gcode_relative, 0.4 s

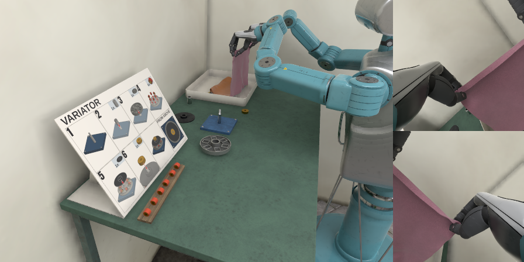R 756 -172 232, 42 12 -90, 87 22 44, 0, tips 16 33 124, 18 46 124, 5 45 125. L 707 23 233, 42 12 -90, -87 -22 -44, 0, tips 14 -36 124, 18 -48 125, 4 -44 124. Base. Camera -22 1084 565, 58 -64 -50, -74 -67 0

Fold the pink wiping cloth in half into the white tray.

T1 G91 G1 X22.7 Y6.5 Z-11.2 A0.5 B-2.0 C0.0 S0.0
T2 G91 G1 X23.0 Y5.7 Z-11.5 A0.4 B-2.2 C0.1 S0.2
